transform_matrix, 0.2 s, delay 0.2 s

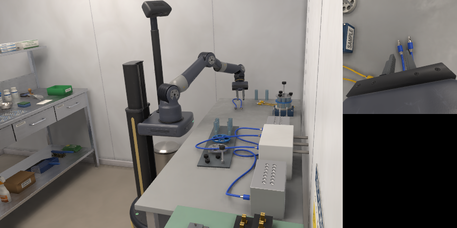R 433 413 67, 13 -60 -79, -98 -21 0, 28. Base. Camera 769 -1723 692, -36 88 -31, 93 35 -9
matrix: 0.161 -0.978 0.133 0.433 -0.770 -0.209 -0.603 0.413 0.617 -0.005 -0.787 0.067; gripper: 0.028
base: 0.000 0.000 0.000

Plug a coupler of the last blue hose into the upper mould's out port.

matrix: 0.147 -0.981 0.128 0.433 -0.774 -0.195 -0.603 0.415 0.616 -0.011 -0.788 0.064
